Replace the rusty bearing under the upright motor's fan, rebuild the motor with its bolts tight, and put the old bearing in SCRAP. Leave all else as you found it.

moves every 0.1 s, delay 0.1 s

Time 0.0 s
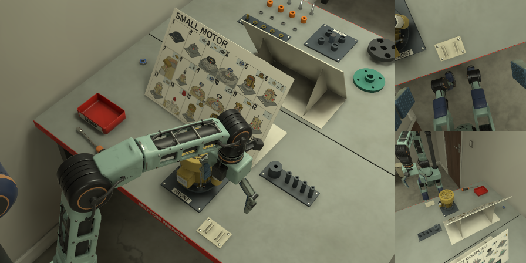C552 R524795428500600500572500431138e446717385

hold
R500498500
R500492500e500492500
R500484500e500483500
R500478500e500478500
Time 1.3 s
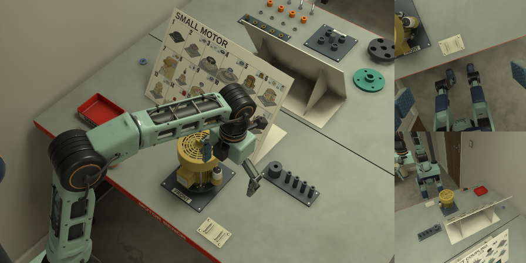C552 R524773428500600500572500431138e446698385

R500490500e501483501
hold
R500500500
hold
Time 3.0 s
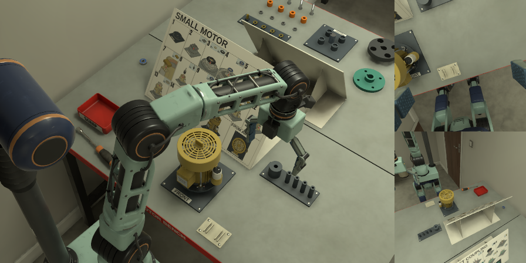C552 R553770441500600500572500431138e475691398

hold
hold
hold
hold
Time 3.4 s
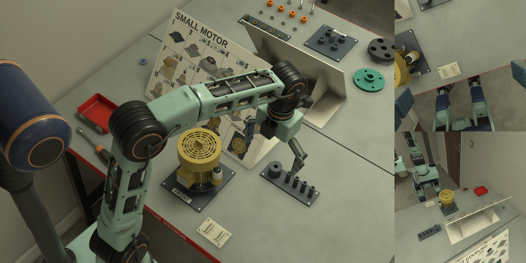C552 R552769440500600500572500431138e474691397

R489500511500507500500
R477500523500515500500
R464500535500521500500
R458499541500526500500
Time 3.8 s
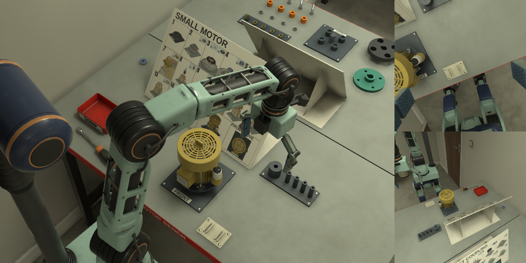C552 R547770445500600500564500423138e472691397

R455500544500528500500
R454501546500530500500
R454503546501531501500
R455509545501533501500
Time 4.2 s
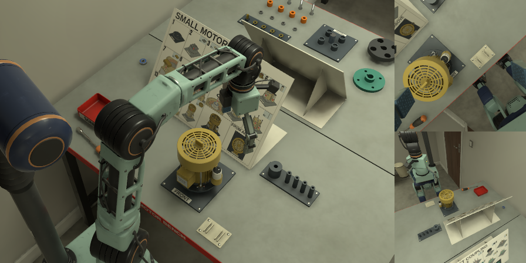C552 R528770464501600499528499404138e468690399

R460522539501536501500
R465537535501538501500
R476551524501538500500
R487557513500535500500
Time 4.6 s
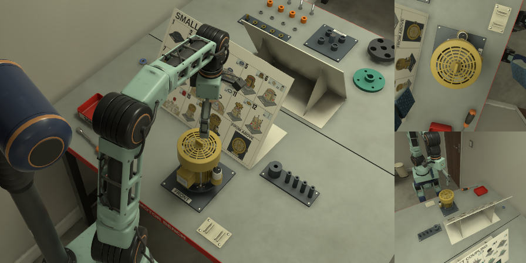C552 R510779481500600500476500403138e466692406

R495552505501528501500
R499540501501519500500
R501522499501510500500
hold
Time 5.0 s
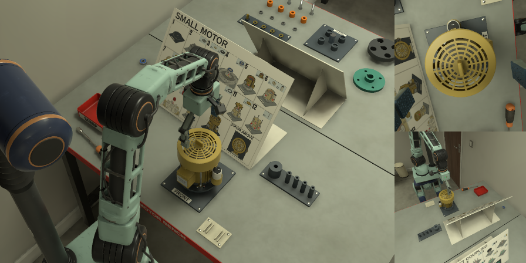C552 R506801485500600499438499421138e467695414

R501500499
hold
hold
hold
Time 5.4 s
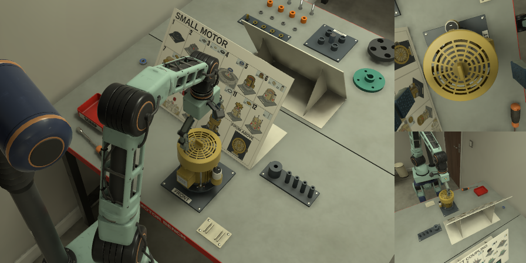C552 R506802485500600500436500423138e467695414

R499507501500500500460
R498514501500500500460
R498518502500500500460
R498518502
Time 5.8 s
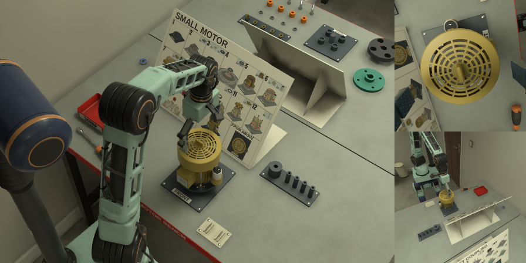C552 R506806485500600500436500423138e467695416

R499518501
R500517500e499504510
R500510500500500500460
R499503500500500500460
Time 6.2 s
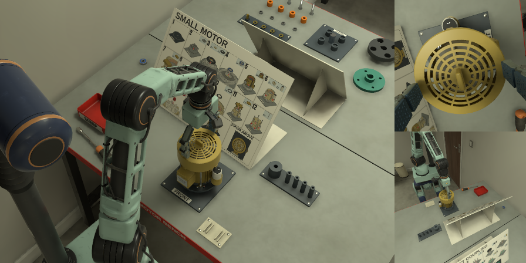C552 R506814485500600500436500423112e468697420

R500500500500500500460
R500500499500500500460
R500502500500500500490
R500504500500500500460
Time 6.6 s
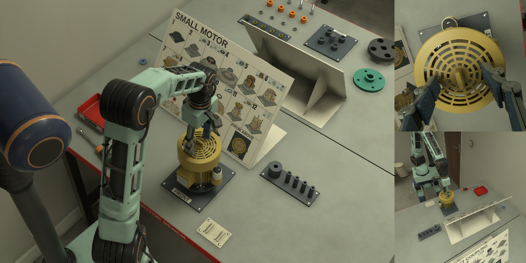C552 R505813485500600500436500423060e467697420

R501505501500500500490
R501505501500500500490
R500505500500500500490
R500505500500501500490
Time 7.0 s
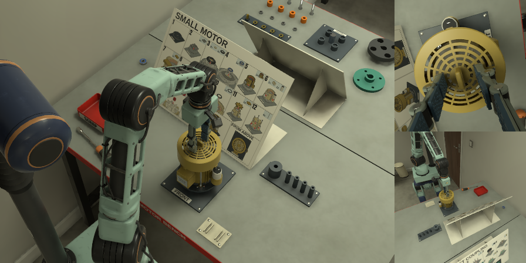C552 R505813485500600500436500423045e467697420

R500505500500501500490
R501505501500500500490
R500505501500500500490
R500505501500500500490
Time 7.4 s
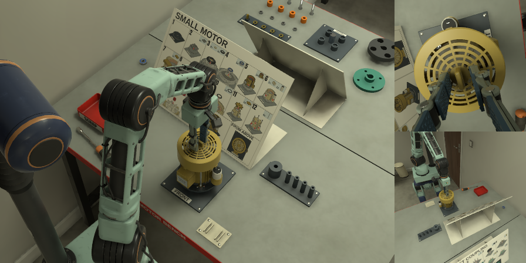C552 R505813485500600500436500423027e467697420

R500505500500500500490
R500505500500500500490
R501504500500500500491
R501504500500500500487
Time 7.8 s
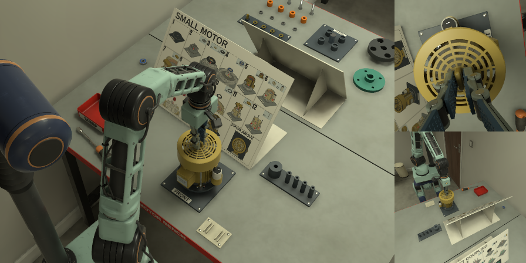C552 R505813485500600500436500423011e467697420

R500503500
hold
hold
hold
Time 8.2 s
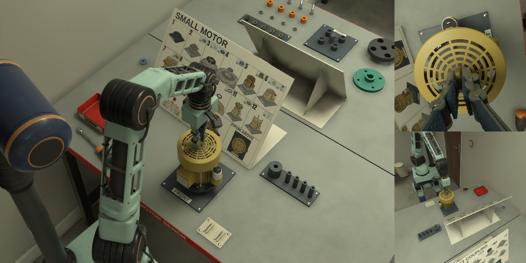C552 R505813485500600500436500423007e467697420

hold
R500498500
R500493500
R500487500
R501480499500498500500
R506474496500485500500
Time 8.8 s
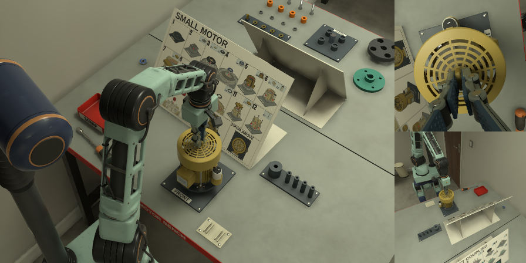C552 R505811485500600500436500423007e467697418

R513467491500470500500
R527466481500458500500
R539475471500452501500
R548486465499452501500
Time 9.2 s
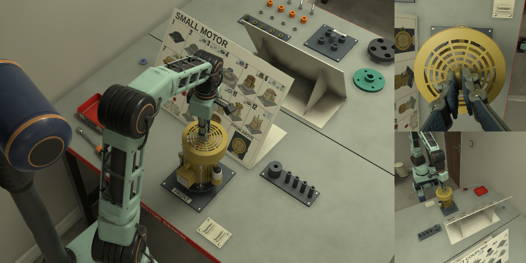C552 R514797479500600500480500402007e469693409

R550497464499456500500
R549510465500458499500
R544523468500463499500
R535539474500471499500
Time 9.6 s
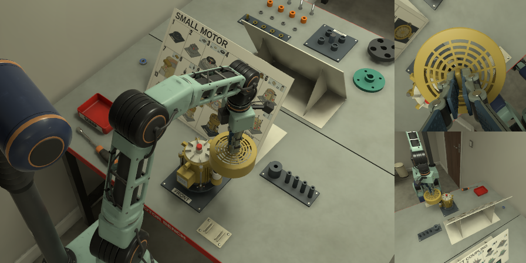C552 R535797464499600500543501410007e477694408

R525552482500480499500
R513560491500489499500
R505561497500495499500
R500561500
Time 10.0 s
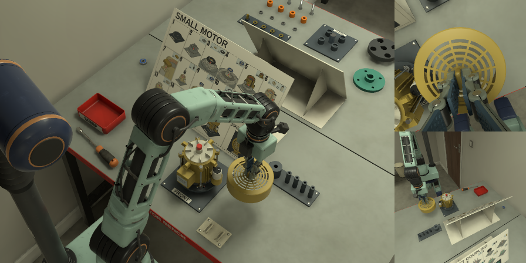C552 R544820457499600500565501424007e488700415

R499560500
R499549501
R498537500
R499522500
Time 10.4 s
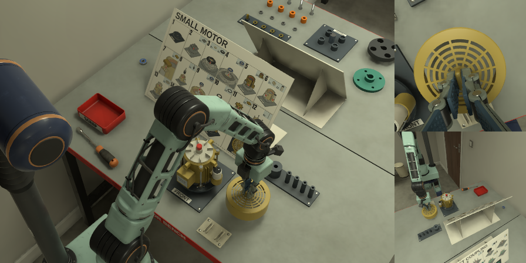C552 R545842457500600500565500424007e495707422

R499513500
R500507501
R499506500
R500504500
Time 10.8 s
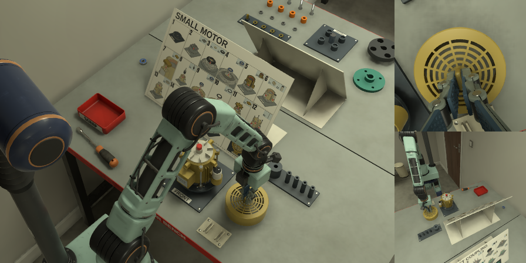C552 R544850457500600500565500424007e498711425

R500501500
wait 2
R500500500
R500500500500500500521
hold
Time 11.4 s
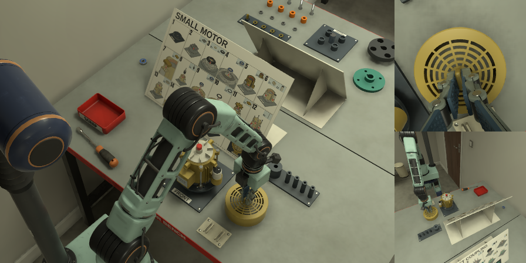C552 R544850457500600500565500424007e499711425

hold
hold
hold
hold
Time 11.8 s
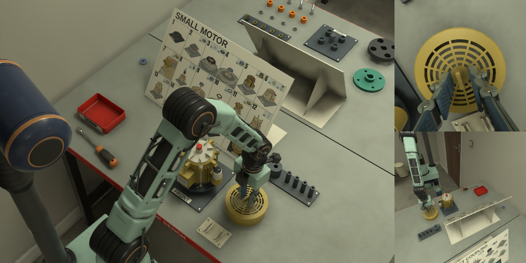C552 R544850457500600500565500424028e498711425

R500500500
R500490500
R500476500500500500506
R500457500
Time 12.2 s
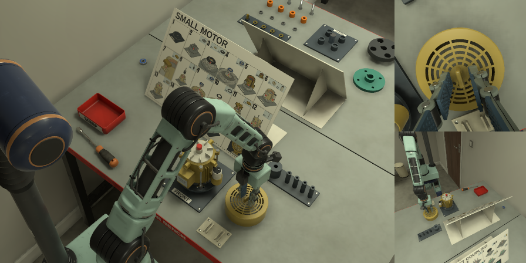C552 R544847457500600500565500424028e498710425

R499443500
R496436502499502500500
R491437506499505500500
R480443516499511501500
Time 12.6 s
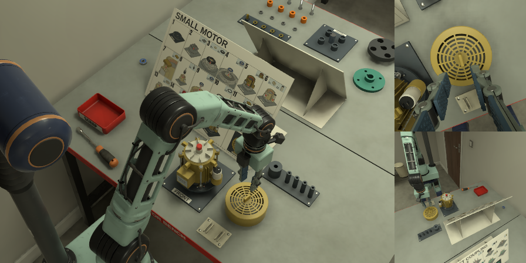C552 R543822458501600500564500423034e488701416

R467453524500517501500
R455469533500523501500
R448484538499528500500
R447499539499530500500
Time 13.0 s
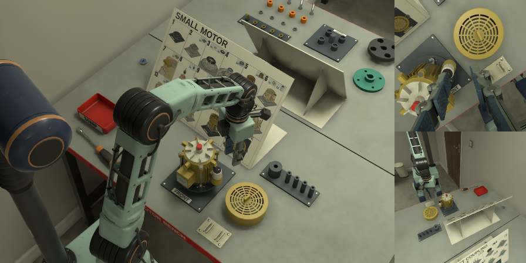C552 R527805469500600500539500408034e476695410

R449507538500530501500
R457515531500529501500
R471519521500524501500
R486514510501514501500
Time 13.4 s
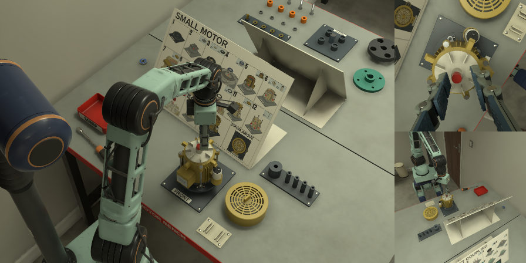C552 R507809484500600499498499400034e469696416

R497505502
hold
hold
R500502500
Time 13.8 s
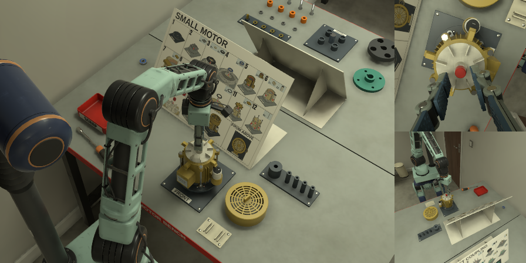C552 R506811485500600500490500401034e469697418

R500505500
R501511500
R501515500
R500511500
